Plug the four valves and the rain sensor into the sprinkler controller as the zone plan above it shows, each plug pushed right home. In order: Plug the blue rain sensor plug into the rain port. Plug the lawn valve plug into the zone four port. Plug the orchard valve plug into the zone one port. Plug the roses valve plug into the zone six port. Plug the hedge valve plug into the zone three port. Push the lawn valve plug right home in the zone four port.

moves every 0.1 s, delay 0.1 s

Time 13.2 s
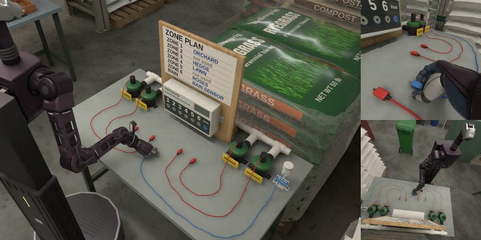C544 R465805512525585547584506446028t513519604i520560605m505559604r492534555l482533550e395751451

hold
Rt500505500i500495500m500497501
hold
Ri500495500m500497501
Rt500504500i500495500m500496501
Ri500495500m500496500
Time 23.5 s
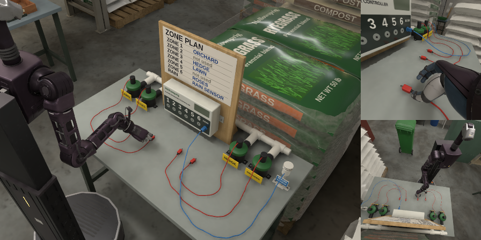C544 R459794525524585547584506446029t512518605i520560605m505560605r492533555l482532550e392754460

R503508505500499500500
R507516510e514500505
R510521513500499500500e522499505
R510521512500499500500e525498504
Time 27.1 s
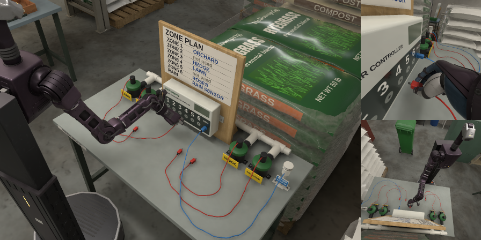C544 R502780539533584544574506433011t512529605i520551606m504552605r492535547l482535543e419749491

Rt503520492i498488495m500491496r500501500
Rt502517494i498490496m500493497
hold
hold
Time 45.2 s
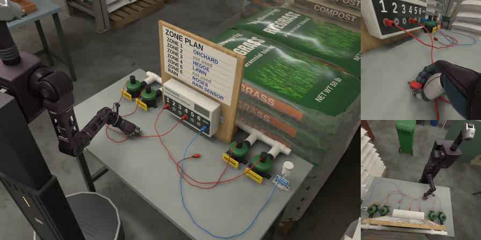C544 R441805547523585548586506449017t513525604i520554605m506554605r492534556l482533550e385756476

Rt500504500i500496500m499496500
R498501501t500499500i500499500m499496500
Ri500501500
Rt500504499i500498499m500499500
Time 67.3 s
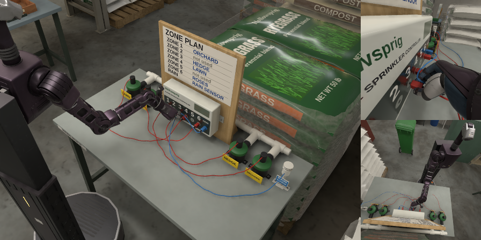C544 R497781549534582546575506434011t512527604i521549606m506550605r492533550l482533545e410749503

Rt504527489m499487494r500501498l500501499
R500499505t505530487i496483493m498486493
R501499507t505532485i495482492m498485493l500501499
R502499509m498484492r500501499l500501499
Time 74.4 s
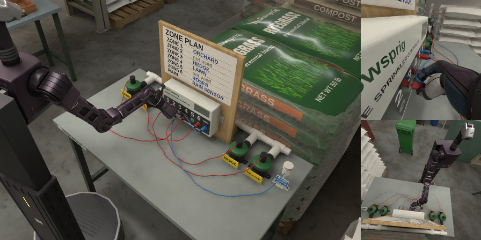C544 R498780550539582542568506427008t506529603i524547606m509552605r491536547l482535543e413748505

hold
hold
R499501512
hold
hold
R498501513
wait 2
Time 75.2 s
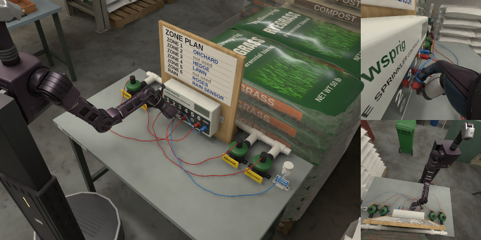C544 R498780550539582542568506426008t506530603i524548606m509552606r491536547l482535543e413748505

hold
R498501513
hold
hold
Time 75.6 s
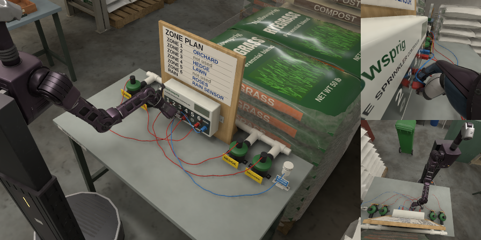C544 R497780550539582542567506426008t506530604i524548606m509552606r491536547l482535543e413748505

hold
R499501510t509528487i493484493m495482492l500500501
R499501506t508513495i495494497m496491496r500499503l500500502
R499500503t507496500i496507499m499503499r500498507l500499504
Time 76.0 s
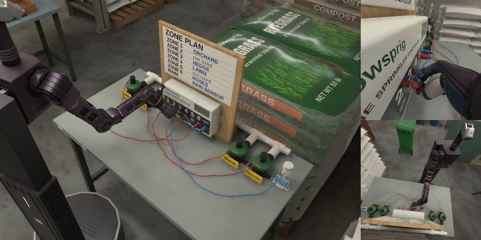C544 R497780550539582543568506427010t506529604i523550606m504552606r491536548l481535543e413748505

R499499500t506490501i497510500m501507500r500499505
R499496499t505489501i499509499m500508500l500499503
R497493496t502492501i499507499m500506500r500500502l500500502
R495489494t500497500i499502500m500502500
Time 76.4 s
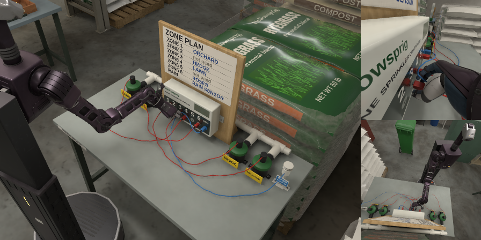C544 R497779551538581544569506428029t513519605i520560605m505560605r491534553l481534547e412749504

R493487493m500499500l500500501
R492483492t499501500i500498500r500500501
R492480492m500499500
R492480492l501500501
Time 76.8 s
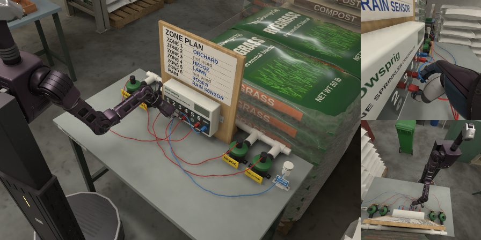C544 R494773547538581544569506428028t512519605i520560605m505560605r491534555l481534548e410750502

R493483493
R495489495
Rl500499500
hold
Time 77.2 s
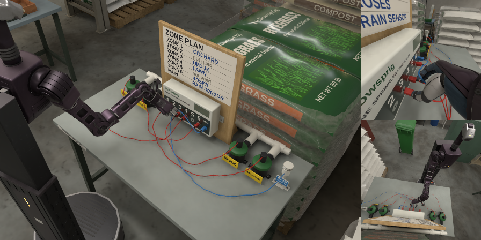C544 R493768545538581544569506428028t512519605i520560605m505560605r491534555l482534549e409750501

Rl500499500
Rl501500501
R500499496t500488500i500512500m500512500l501500501
R502499487t500476500i500528499m500524500
R503500478t500472498i500531497m500527499
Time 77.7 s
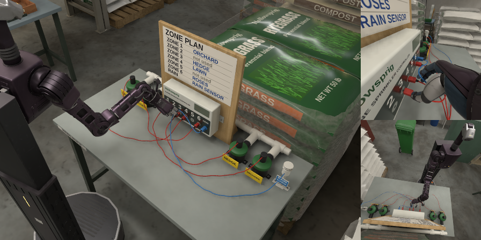C544 R493768543538581544569506428051t512508605i520573606m505571606r491534555l482533550e409751500

R504500474i500516498m500518499
R505500474i500504499e503504480
R505500475
R505500474m500501500
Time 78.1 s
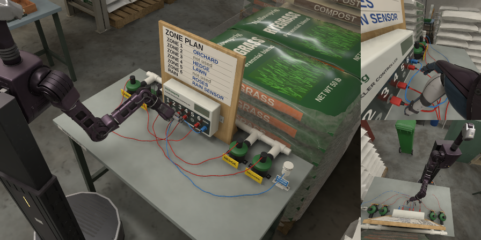C544 R495769533538581544569506428081t512489603i520590604m505589605r491534555l482533550e409752493

R505500474
R505500475
R505500477
R503499482
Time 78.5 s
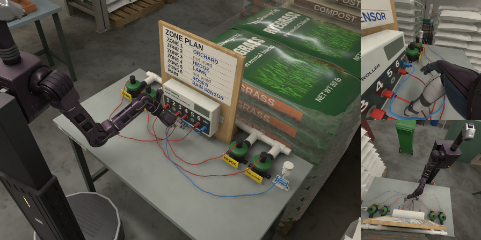C544 R498769523538581544569506428081t512489603i520590604m506589605r491534555l482533550e410753486

R501499491
hold
hold
R499500501
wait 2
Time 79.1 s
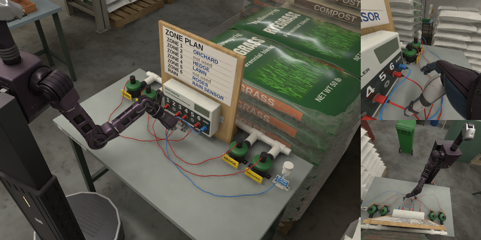C544 R498769521538581544569506428081t512489603i520590604m506589605r491534555l482533550e410753485

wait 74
R499500507500499500500t500515501i500486501m500490500
R498501513t500518501i500484501m500487500
R498502518500498500500t500516501i500486501m500488500
R498502518t500514500i500487500m500488500
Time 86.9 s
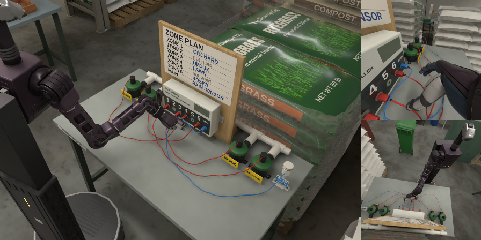C544 R498769524538581544569506428061t512503604i520576605m505579605r491534555l482533550e410753487

R498501518500498500500t500514500i500487500m500488500
R498501517t500507500i500489500m500488500
R498501517500498500500t500503500i500495500m500490500e504498507
R497501518t500502500i500497500m500495500e504497507
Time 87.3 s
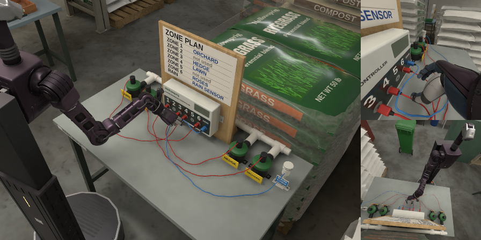C544 R498770531537582545571507430035t512516604i520562605m505565605r491534555l482533550e411752491

R497501517500498500500m500497500
R498501517t501503500i500497500
R498501517499498500500t501513497i499493498m500493498r500500498l500500498
R498502518499498500500t501504500i500498500m500498500r500499500l500499500
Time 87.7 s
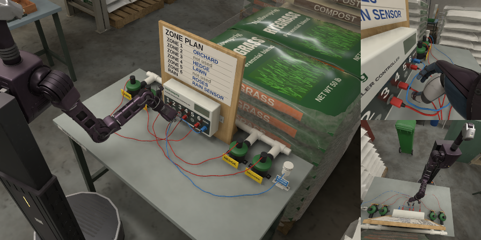C544 R497771538536582545573506431028t513519604i520559605m505560605r491534555l482533550e412751494

R497502518500498500500t500498501i500503501m500501501l500500501
R497502517m500503501r500500501l500500501
R498502517500498500500i500502500
R498503516
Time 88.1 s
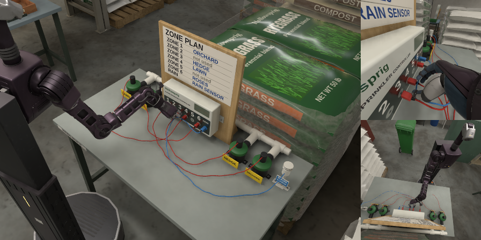C544 R496772545534582546574506433027t513520605i520560606m505559605r491534555l482533550e412750499

R499508512
R500512508
R501515505
R500515502
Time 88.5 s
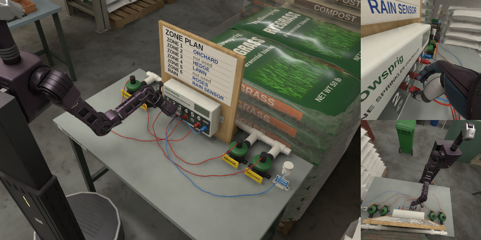C544 R497775549534582546575506434028t513519605i520559605m505560605r491534555l482533550e412749501

R499513500
R498512498
R498509499
hold
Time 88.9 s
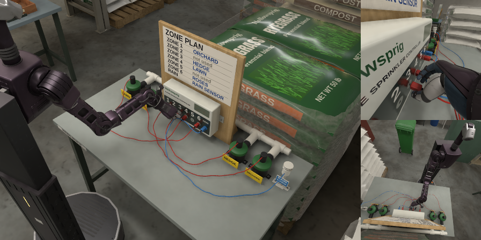C544 R496780549534582546575506434027t513519605i520559605m505559605r491534555l482533550e412750500

Rm500502501
hold
hold
Rt500507500i500495500m500495500
hold
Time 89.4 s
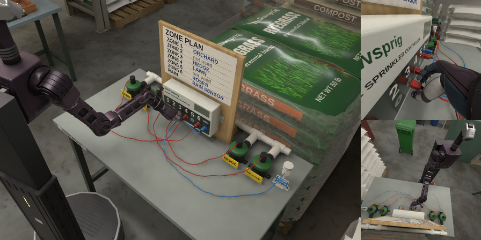C544 R496781549534582546575506434027t513519605i520559605m505559605r491534555l482533550e412750500

Ri500495500m500495500
Rt500506500i500495500m500495500
Rt500506500i500495500m500495500
Rt500501500i500495500m500497500
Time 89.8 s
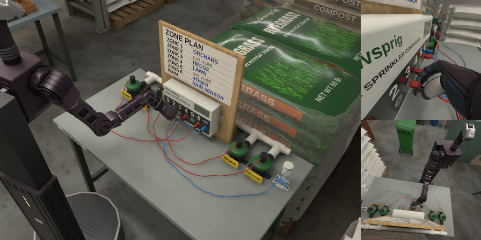C544 R497781549534582546575506434014t513526605i520553605m506553606r491534555l482533550e412750500

R499500500t501508497i500496499m500496498
Rt502519493i499491497m499491496r500500498l500500498
Rt503529488i498487495m499487494l501500498
Rt503530487i497486495m499486494r500500497
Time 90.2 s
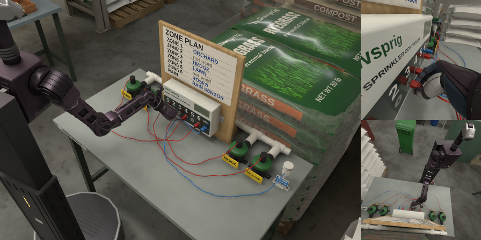C544 R497781549534582546575506434011t513527605i520551606m506552605r491534554l482533549e412750500

R500499501500499500500l501501498
R501498503r500500498
R502497504i498486494m498486493r500500498l500500498
hold
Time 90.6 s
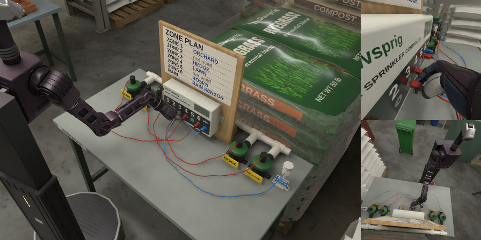C544 R497781549533582546575506435010t512528605i519551606m506552606r492534552l482534547e412749501

Rr500500498l500500498
hold
Rr500501498l500501498
hold
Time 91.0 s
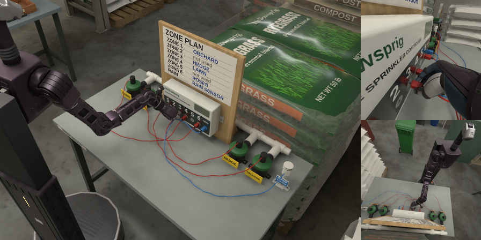C544 R497781549533582546575506435010t511528605i520551605m504552606r492534549l482534544e412749501

Rt506531485i498485494m500484492r500501498
R501498505t506533483i498484493l500501499
R502498507m501483492r500501499
hold
R501498507501500499500
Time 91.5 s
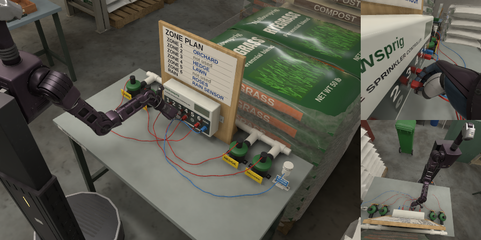C544 R497781549533583546575506434010t510529605i522550605m510552606r492535547l482535543e413749501

hold
hold
hold
hold
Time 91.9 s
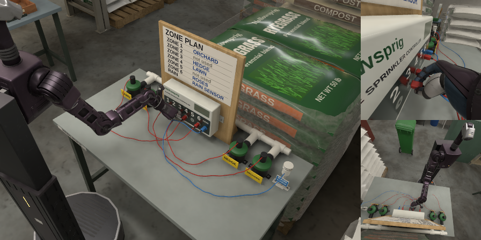C544 R497780549534582545575506434009t510529604i522550605m509552606r492535547l482535543e413749501

R500499508501502499500
R499498509501505499500
hold
hold
hold
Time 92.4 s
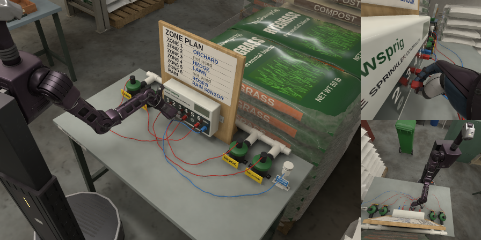C544 R497780549536582544571506430009t509529604i522550605m509552606r492535547l482535543e412748503

R500499509501501500500
R500499511501503500500
hold
hold
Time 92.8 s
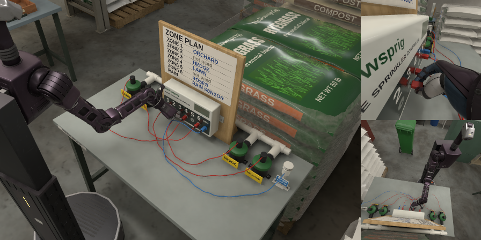C544 R497780550538582542568506427009t509530604i522550605m509553606r492535547l482535543e412748505

hold
R502499511501500499500
R503499513
hold
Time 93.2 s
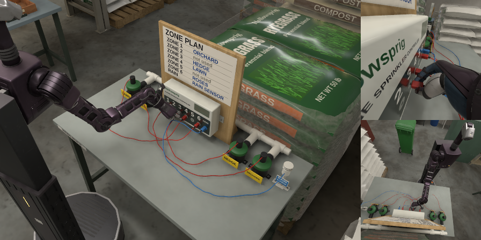C544 R497780550538582542567506426009t508530604i522550605m509553606r492535547l482535543e413747506

hold
hold
R501500513t509531484m495481491r500501499
hold
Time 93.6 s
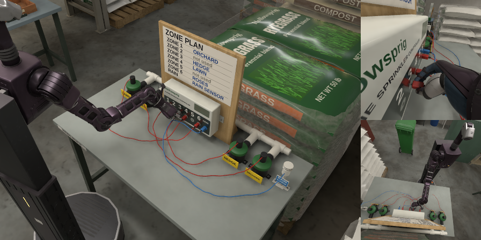C544 R497780550538582542567506426009t507531603i522550605m509554606r492536547l482535543e413747506

R501499513
hold
hold
R501500512
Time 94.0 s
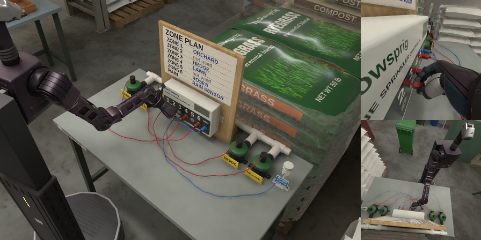C544 R497780551539582542567506426009t506531603i522551605m507554606r492536547l482535543e413747507

hold
hold
hold
R500500507t505517494i497491497m498489496
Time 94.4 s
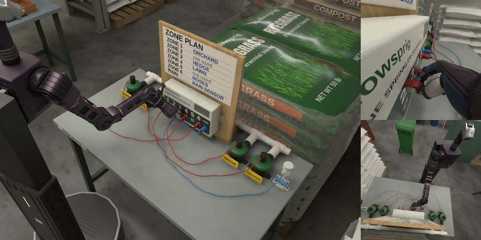C544 R498780551539582542567506426009t507531603i522551605m507554606r492536547l482535543e413747507

R500500504t499500500i500499500m500499500
R499500503t500498500i500502500m500502500
R499498501t500496500i501504500m501504500
R497488498t502488500i500509499m500509499r500500501l500500501
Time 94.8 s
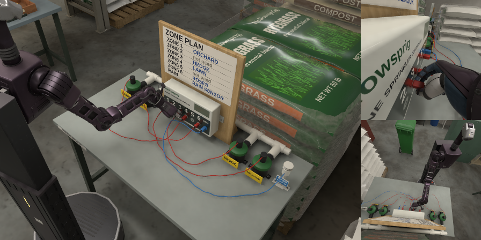C544 R497780552538582543568506427015t506529604i522555606m507558606r492536547l482535543e412747506

R494477494t504477501i500522499m500521498r500497503l500500503e498503494
R486473486500498500500t505479501i498521499m499517499r500499504l500499503
R479475477500496500500i498512500m499509499r500498504l501498505
R470481467501493499500i498502500m499500500r500500505l500499503
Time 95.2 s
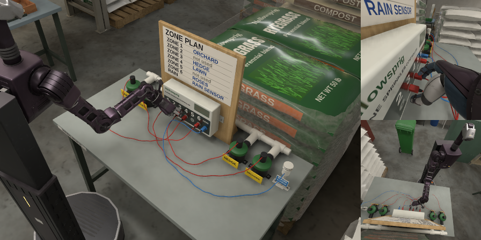C544 R493771547537582544570506429057t511507605i521576605m506576605r492534551l482534546e409750501

R465486461501491499500
R462490457501489499500t501499499l500500501e469515449
R463491460501490499500t501500500i500499500r500500502l501499502e472510448
R469493466501492499500e476506455
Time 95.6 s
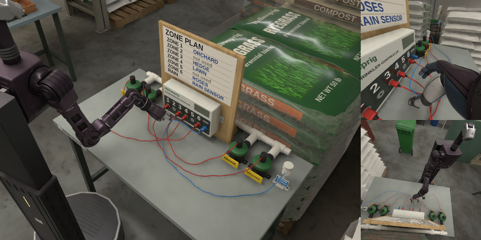C544 R479766531532580550579506439057t512505604i520575605m506574605r492534555l482533549e398756483

R477495475501494499500
R487497487
R494499496500498500500
hold
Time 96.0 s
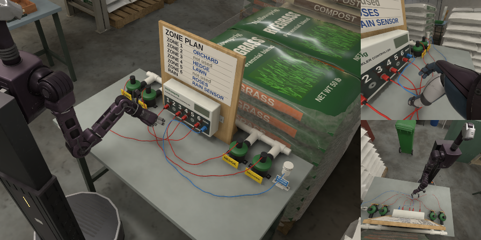C544 R473765524530580552582506443057t512505605i520574605m506574605r492534556l482533550e392756475

R500500501
hold
hold
R509502505500501500500t500505500i500493500m500494500
R521504511499502501500t500511500i500487500m500488500
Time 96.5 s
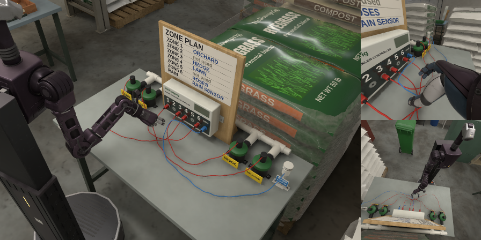C544 R474765525530580552582506443057t512505605i520574605m506574605r492534556l482533550e393756475

R534507518498504502500i500487500m500488500
R542509522497505502500t500510500i500495500m500495500
R545510524497505502500t500503500i500497500m500496500
R545509524497504501500t500503500
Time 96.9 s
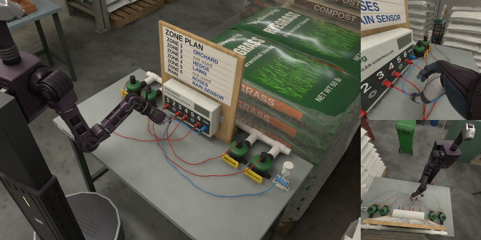C544 R488768532530582549579507439033t513517605i520562605m506563605r492534556l482533550e406754487

R536509520498504501500t501506499i499495500m500495499r500500499l500500499e532487523
R527511516t500501500i500499500m500499500r499500500l500501500
R518515512499502500500l500500501
R512518511t500498500l500500501
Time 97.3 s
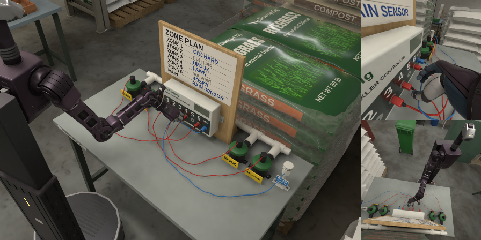C544 R501773539531584545576506436026t513520605i520559605m506559605r491534555l482533550e416750495

R508519509
R506518508r501500500
R503511505
hold
